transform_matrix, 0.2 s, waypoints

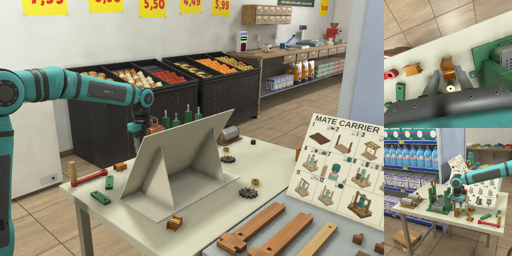R 670 -223 882, 1 0 -100, 82 -57 1, 40. Base. Camera -518 -752 1401, 92 25 -31, 26 -97 0
matrix: 0.567 0.824 0.006 0.670 0.824 -0.567 -0.001 -0.223 0.002 0.005 -1.000 0.882; gripper: 0.040
base: 0.000 0.000 0.000

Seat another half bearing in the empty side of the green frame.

matrix: 0.552 0.834 -0.003 0.664 0.834 -0.552 0.004 -0.234 0.002 -0.005 -1.000 0.933; gripper: 0.066
